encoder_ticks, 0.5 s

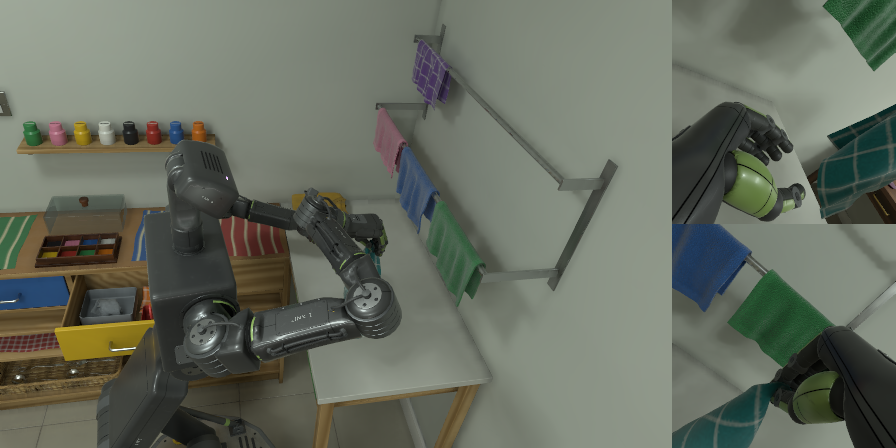R joints 115 21 -86 119 56 -100 96, 466 -11 598, 41 -2 -91, 91 -4 41, 0, tips 15 43 124, 21 52 126, 5 48 126, -12 47 121, -27 49 110. L joints 31 55 -46 89 146 -41 -10, 483 163 355, -21 -95 -21, -98 22 1, 34, tips 15 -22 124, 21 -71 126, 4 -71 126, -13 -71 122, -28 -74 109. Torso joints 471. Base. Camera -15 -852 1383, 32 73 -60, 94 -33 10
3353,2282,1071,3400,2680,910,3136,0,15,43,124,21,52,126,5,48,126,-12,47,121,-27,49,110,2399,2679,1526,3064,3706,1585,1939,34,15,-22,124,21,-71,126,4,-71,126,-13,-71,122,-28,-74,109,471,0,0,2048

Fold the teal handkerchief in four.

3353,2282,1071,3400,2680,910,3136,0,18,65,114,20,37,120,5,41,123,-12,47,121,-27,49,110,2399,2679,1526,3064,3706,1585,1939,34,15,-23,124,21,-71,126,4,-71,126,-13,-71,122,-28,-73,109,471,0,0,2048
